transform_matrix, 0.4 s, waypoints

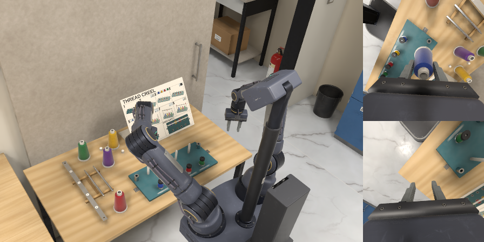R 395 -334 180, -1 0 -100, 64 77 0, 43. L 511 156 229, 0 0 -100, 87 50 0, 49. Base. Camera -525 847 1436, 58 -51 -64, -62 -78 7
right matrix: -0.766 0.643 -0.005 0.395 0.643 0.766 0.002 -0.334 0.005 -0.001 -1.000 0.180; gripper: 0.043
left matrix: -0.502 0.865 -0.002 0.511 0.865 0.502 -0.001 0.156 0.000 -0.002 -1.000 0.229; gripper: 0.049
base: 0.000 0.000 0.000

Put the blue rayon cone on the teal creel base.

right matrix: -0.766 0.642 -0.006 0.395 0.642 0.766 0.002 -0.334 0.006 -0.002 -1.000 0.180
left matrix: -0.499 0.867 -0.002 0.515 0.867 0.499 0.001 0.132 0.002 -0.001 -1.000 0.187; gripper: 0.033
